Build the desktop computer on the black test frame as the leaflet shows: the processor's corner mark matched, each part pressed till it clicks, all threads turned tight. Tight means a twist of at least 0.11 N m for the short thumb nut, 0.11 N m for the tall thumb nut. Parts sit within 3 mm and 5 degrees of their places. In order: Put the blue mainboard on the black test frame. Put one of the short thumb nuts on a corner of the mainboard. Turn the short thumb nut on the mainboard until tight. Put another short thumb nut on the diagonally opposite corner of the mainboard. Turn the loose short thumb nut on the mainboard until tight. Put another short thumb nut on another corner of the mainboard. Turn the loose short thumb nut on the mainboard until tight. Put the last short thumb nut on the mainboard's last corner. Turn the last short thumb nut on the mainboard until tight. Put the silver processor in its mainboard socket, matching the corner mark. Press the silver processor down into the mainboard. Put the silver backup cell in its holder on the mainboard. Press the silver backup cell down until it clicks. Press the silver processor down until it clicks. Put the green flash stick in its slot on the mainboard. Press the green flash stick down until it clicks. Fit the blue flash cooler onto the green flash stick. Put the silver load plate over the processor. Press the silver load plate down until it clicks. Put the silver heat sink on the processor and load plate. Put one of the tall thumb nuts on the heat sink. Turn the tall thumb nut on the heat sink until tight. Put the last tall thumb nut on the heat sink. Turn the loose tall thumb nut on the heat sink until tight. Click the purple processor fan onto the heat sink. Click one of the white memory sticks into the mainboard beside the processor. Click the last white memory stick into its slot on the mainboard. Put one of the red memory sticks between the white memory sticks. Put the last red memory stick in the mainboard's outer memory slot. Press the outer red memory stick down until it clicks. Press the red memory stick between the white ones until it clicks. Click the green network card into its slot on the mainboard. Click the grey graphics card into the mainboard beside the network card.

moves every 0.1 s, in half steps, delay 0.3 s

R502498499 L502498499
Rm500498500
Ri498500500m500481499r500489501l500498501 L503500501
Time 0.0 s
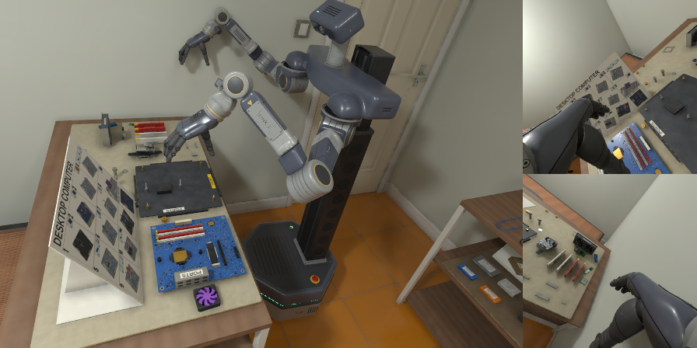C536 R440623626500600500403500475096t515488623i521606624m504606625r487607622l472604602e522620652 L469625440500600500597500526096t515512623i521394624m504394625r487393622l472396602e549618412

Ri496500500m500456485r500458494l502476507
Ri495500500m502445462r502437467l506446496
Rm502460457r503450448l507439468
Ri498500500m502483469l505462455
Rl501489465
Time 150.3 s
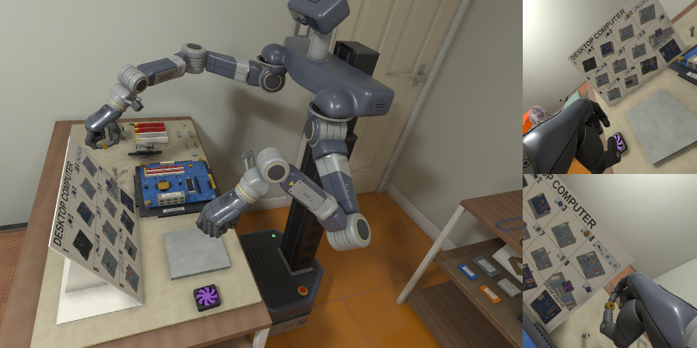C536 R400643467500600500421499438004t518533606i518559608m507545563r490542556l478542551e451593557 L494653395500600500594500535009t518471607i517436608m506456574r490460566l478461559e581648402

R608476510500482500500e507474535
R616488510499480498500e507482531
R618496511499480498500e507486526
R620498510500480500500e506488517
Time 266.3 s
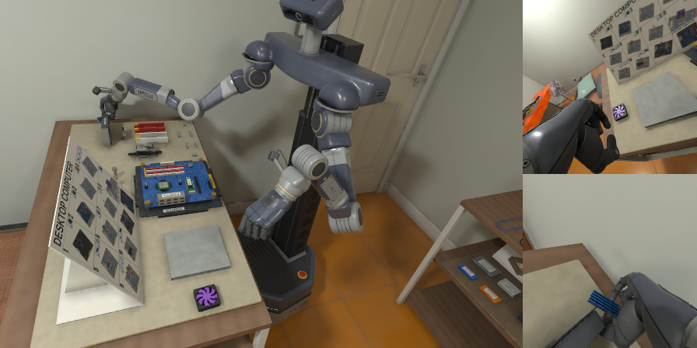C536 R350686584491599490427500568009t517530607i518562609m507544563r490542556l478542551e449645551 L519653396500600500583500556003t518467607i518439608m506457574r490460566l479461559e588659428

R508458498502500499500
R514434492e496484477
R524416481502500499500
R536406471503500498500
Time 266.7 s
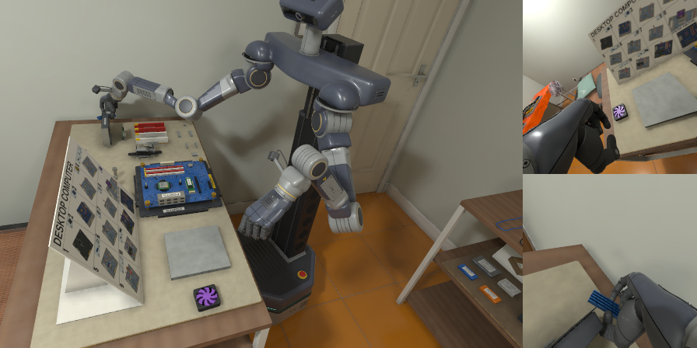C536 R350683584492599491427500568009t517530607i518562609m507544563r490542556l478542551e449643548 L519653396500600500583500556003t518467607i518439608m506457574r490460566l479461559e588659428

R543404467505500497500
R544404464504500495500
R546404463502500496500
R546404463504500495500
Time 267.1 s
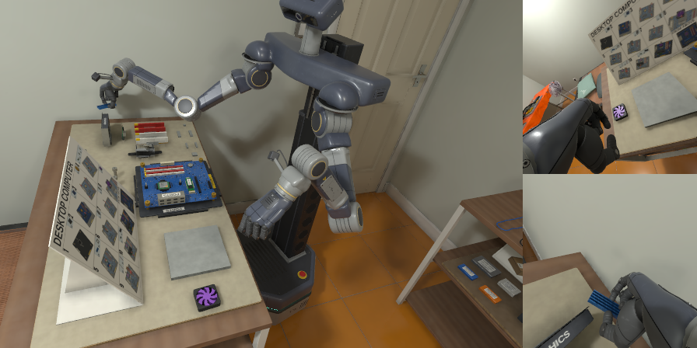C536 R356665579492599493427499568008t517530607i518562609m507544563r490542556l478542551e449640540 L519653396500600500583500556003t518467607i518439608m506457574r490460566l479461559e588659428

R546404463504500495500
R545404466504500495500e495456468
R545404466504500495500
R544402464502500496500
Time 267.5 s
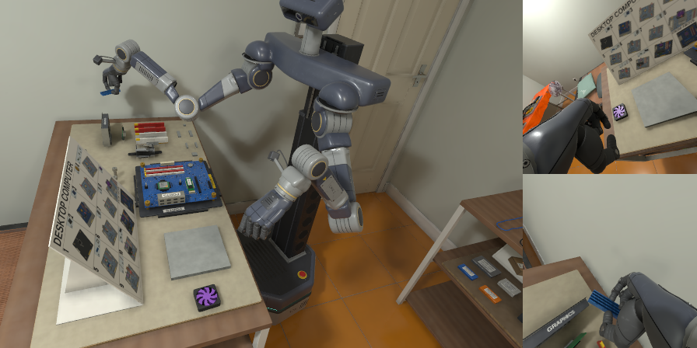C536 R365644571495600496427499568008t517530607i518562609m507544563r490542556l478542551e449635533 L519653396500600500583500556003t518467607i518439608m506457574r490460566l479461559e588659428

R543408467502500496500
R541414468504500495500
R532434476
R521456485
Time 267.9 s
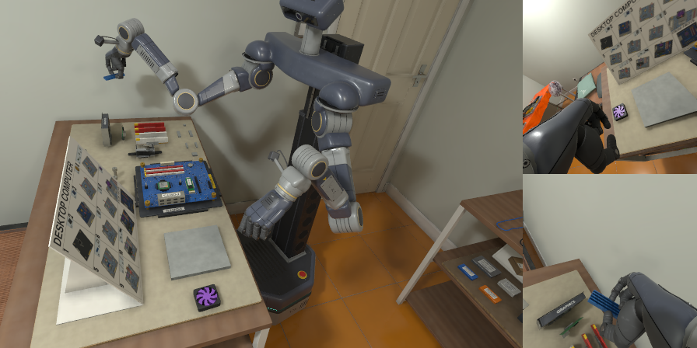C536 R375623562498600498427499568008t517530607i518562609m507544563r490542556l478542551e448625527 L519653396500600500583500556003t518467607i518439608m506457574r490460566l479461559e588659428

R510478494
R504492500
hold
hold
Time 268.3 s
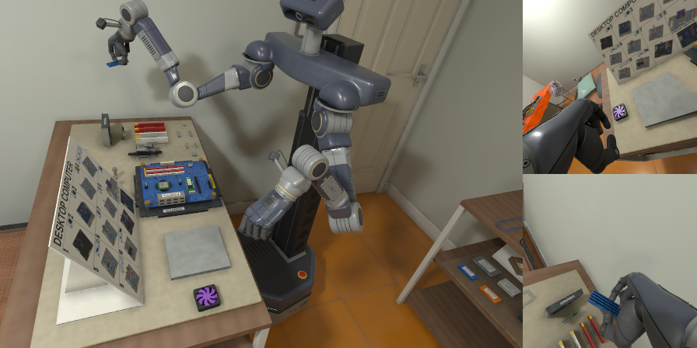C536 R381610557499600500427499568008t517530607i518562609m507544563r490542556l478542551e447619525 L519653396500600500583500556003t518467607i518439608m506457574r490460566l479461559e588659428

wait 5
R500500504
hold
hold
hold
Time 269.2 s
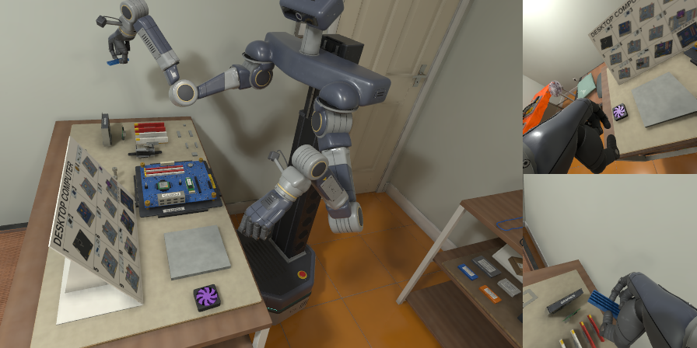C536 R381610557499600500427500568008t517530607i518562609m507544563r490542556l478542551e447618525 L519653396500600500583500556003t518467607i518439608m506457574r490460566l479461559e588659428

B500500502
B499499510
B498497523
B498495538
B497494550
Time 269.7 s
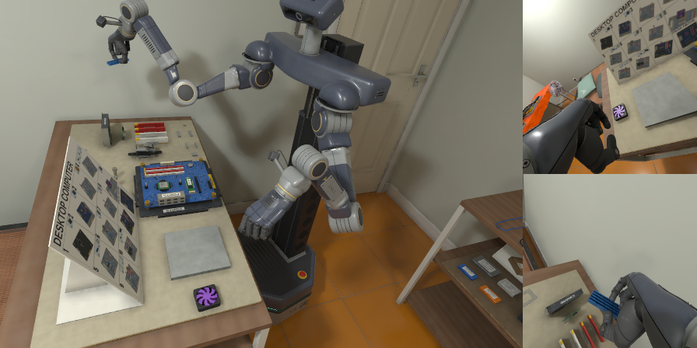C536 R381610557500600500427500568008t517530607i518562609m507544563r490542556l478542551e447618524 L519653396500600500582500557003t518467607i518439608m506457574r490460566l479461559e589659429

B496492560
B496491567
B496491571
B496491571
